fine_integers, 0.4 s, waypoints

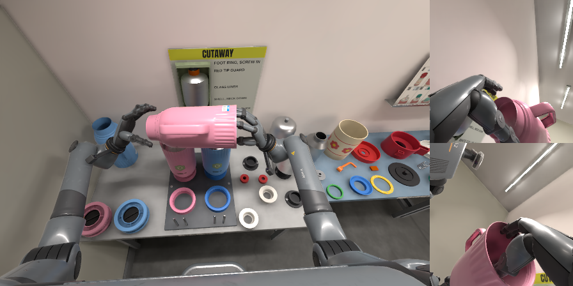R 501 -65 439, 15 99 4, -2 -4 100, 86, tips 19 2 126, 29 103 124, 6 106 125, -18 103 122. L 541 190 433, -16 -97 17, -77 2 -63, 96, tips 17 13 122, 29 -105 124, 6 -107 124, -18 -107 121. Base. Camera 125 -4 869, 61 -3 -79, -5 -100 0
50060,-6495,43938,1425,20932,21726,8570,1903,234,12562,2880,10348,12430,560,10559,12542,-1763,10326,12225,54077,19033,43293,5725,-15455,16995,9600,1710,1296,12177,2893,-10477,12392,560,-10683,12443,-1799,-10700,12097,0,0,0

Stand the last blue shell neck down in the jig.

49817,-5806,44375,753,21571,21186,9600,2182,-4159,10542,3094,12580,11287,560,11814,12107,-1958,12719,11117,55557,23576,42144,7595,-16721,15918,9600,1684,1337,12152,2932,-10506,12391,560,-10671,12432,-1782,-10707,12097,-1,0,-1
